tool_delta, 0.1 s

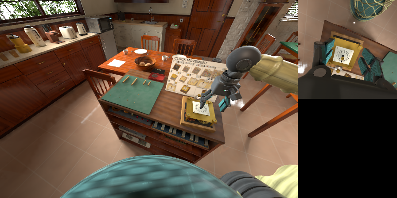R 318 379 331, 0 100 0, -96 0 28, 80. Base. Camera 609, 0 71 70, 100 0 0

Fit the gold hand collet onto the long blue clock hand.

done
